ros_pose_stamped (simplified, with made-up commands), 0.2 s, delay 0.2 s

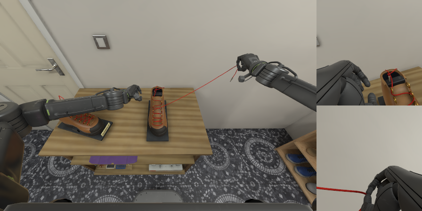R 679 -414 383, 65 -11 -75, 76 10 64, 0, tips 15 33 91, 17 44 92, 6 37 54, -9 36 48, -18 34 44. L 580 91 263, 27 -48 -84, -96 -14 -23, 7, tips 14 -25 90, 15 -53 92, 5 -37 62, -9 -34 56, -18 -32 50. Base. Head 0 50. Camera 131 -1 718, 64 0 -77, 0 -100 0
right_pose: {position: {x: 0.6794, y: -0.4139, z: 0.3834}, orientation: {x: 0.643, y: 0.681, z: 0.196, w: 0.291}}
right_gripper: {position: 0.0000}
right_thumb: {thumb_x: 0.0150, thumb_y: 0.0333, thumb_z: 0.0912}
right_index: {index_x: 0.0166, index_y: 0.0438, index_z: 0.0923}
right_middle: {middle_x: 0.0057, middle_y: 0.0371, middle_z: 0.0543}
right_ring: {ring_x: -0.0089, ring_y: 0.0357, ring_z: 0.0485}
right_little: {little_x: -0.0180, little_y: 0.0342, little_z: 0.0438}
left_pose: {position: {x: 0.5800, y: 0.0910, z: 0.2626}, orientation: {x: 0.703, y: -0.652, z: 0.271, w: 0.088}}
left_gripper: {position: 0.0066}
left_thumb: {thumb_x: 0.0143, thumb_y: -0.0255, thumb_z: 0.0902}
left_index: {index_x: 0.0147, index_y: -0.0529, index_z: 0.0918}
left_middle: {middle_x: 0.0054, middle_y: -0.0365, middle_z: 0.0620}
left_ring: {ring_x: -0.0086, ring_y: -0.0335, ring_z: 0.0557}
left_little: {little_x: -0.0176, little_y: -0.0324, little_z: 0.0503}
base: {forward: 0.0000, left: 0.0000, turn_left: 0.000}
head: {pan: 0.001, tilt: 0.874}

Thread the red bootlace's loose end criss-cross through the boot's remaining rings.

right_pose: {position: {x: 0.6747, y: -0.3937, z: 0.3771}, orientation: {x: 0.648, y: 0.681, z: 0.196, w: 0.279}}
right_thumb: {thumb_x: 0.0148, thumb_y: 0.0389, thumb_z: 0.0882}
right_index: {index_x: 0.0172, index_y: 0.0378, index_z: 0.0883}
right_middle: {middle_x: 0.0057, middle_y: 0.0371, middle_z: 0.0542}
right_ring: {ring_x: -0.0091, ring_y: 0.0359, ring_z: 0.0484}
right_little: {little_x: -0.0177, little_y: 0.0343, little_z: 0.0438}
left_pose: {position: {x: 0.5756, y: 0.0868, z: 0.2667}, orientation: {x: 0.694, y: -0.668, z: 0.265, w: 0.055}}
left_thumb: {thumb_x: 0.0152, thumb_y: -0.0246, thumb_z: 0.0905}
left_index: {index_x: 0.0146, index_y: -0.0526, index_z: 0.0917}
left_middle: {middle_x: 0.0054, middle_y: -0.0366, middle_z: 0.0622}
left_ring: {ring_x: -0.0087, ring_y: -0.0336, ring_z: 0.0556}
left_little: {little_x: -0.0172, little_y: -0.0324, little_z: 0.0505}
base: {forward: 0.0000, left: -0.0001, turn_left: 0.000}
head: {pan: -0.001, tilt: 0.873}
